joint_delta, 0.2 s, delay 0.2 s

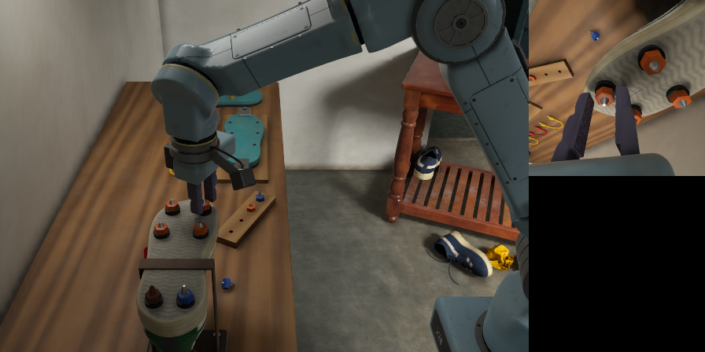R joints 15 28 11 87 -27 77 3, 587 -69 207, 0 0 -100, 47 88 0, 26. Torso joints 423. Camera 490 570 681, 0 -83 -55, -100 0 1

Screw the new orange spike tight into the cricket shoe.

R585497623524439495067500
